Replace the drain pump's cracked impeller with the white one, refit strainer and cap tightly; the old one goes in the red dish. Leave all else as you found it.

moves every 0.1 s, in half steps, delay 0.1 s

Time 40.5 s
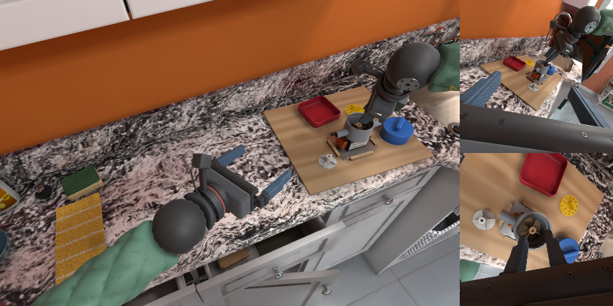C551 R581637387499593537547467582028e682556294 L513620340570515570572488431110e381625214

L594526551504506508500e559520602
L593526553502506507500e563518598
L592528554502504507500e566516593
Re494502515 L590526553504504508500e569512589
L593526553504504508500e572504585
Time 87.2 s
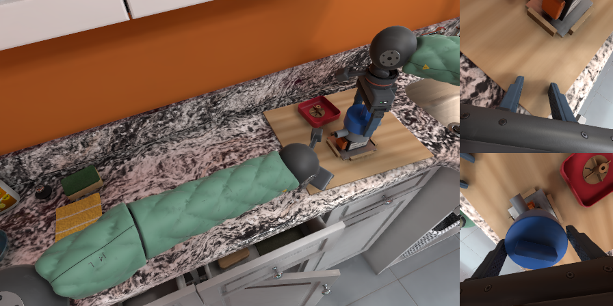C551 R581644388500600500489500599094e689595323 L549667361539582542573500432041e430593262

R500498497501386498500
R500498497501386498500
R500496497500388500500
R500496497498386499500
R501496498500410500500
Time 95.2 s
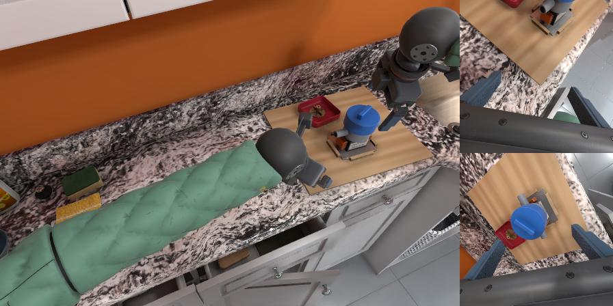C551 R581621376502596529501529404110e682555289 L536641347539582542573500432110e417583246

R502466450526474494500 L489482485
R501470454522476494500
R500476463516482495500e526534494
R498486479508490499500e519534514 L498498499
hold
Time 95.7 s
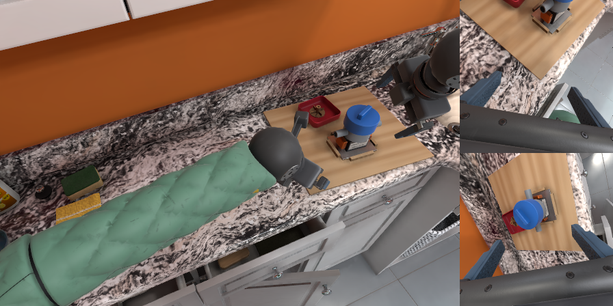C551 R581613365499588547521546414110e693564281 L533638345539582542573500432110e415581242

R500498500500500500500
R500496497
hold
hold
L501496496
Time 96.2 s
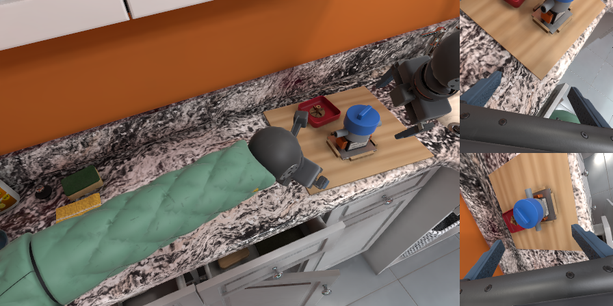C551 R581613366498588547521546414110e694566282 L533638345539582542573500432110e415581242

hold
hold
hold
hold
hold
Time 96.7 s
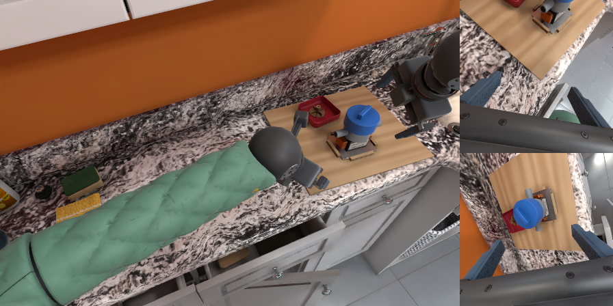C551 R581614366498588547521546414110e694566282 L534638345539582542573500432110e415581242

hold
hold
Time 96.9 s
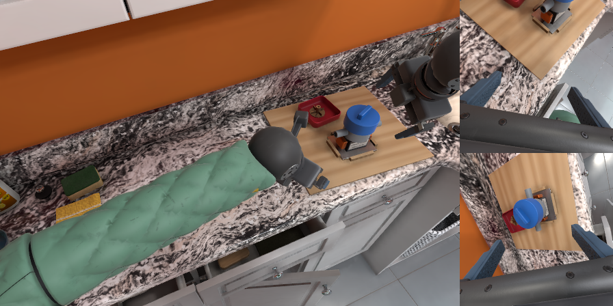C551 R581614366498588547521546414110e694566282 L534638345539582542573500432110e415581242

hold
hold
hold
hold
hold
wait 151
done
